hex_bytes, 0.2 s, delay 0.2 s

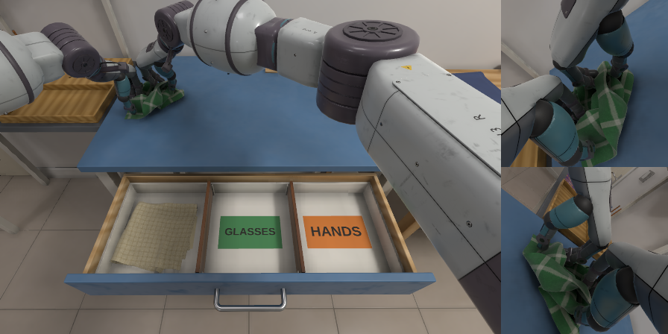R -276 435 711, 4 95 32, -95 -6 30, 22, tips 21 37 153, 30 80 155, 6 79 154. L -363 463 645, 0 100 1, 0 1 -100, 27, tips 21 -35 153, 30 -83 155, 5 -81 155. Base. Head 0 50. Camera 598, 0 77 64, 100 0 0

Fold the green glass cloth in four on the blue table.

800800800800800800FFF8188DC7937FC7727BC8007B87E2800800800800800800DAB8017F88018008237F480D7ED800800800800800800
